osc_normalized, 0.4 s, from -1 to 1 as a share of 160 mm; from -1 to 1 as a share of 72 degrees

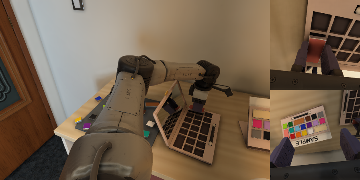R 515 -51 1088, 0 0 -100, 0 100 0, 94. L 651 177 821, 0 0 -100, -100 7 0, 29. Base. Camera 11 182 1290, 76 36 -54, 41 -91 -3

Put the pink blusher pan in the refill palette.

[0.000, 0.000, 0.000, 0.000, 0.000, 0.000, -1.00, 0.001, -0.001, -0.024, 0.000, 0.000, 0.000, 0.99, 0.000, 0.000, 0.000]
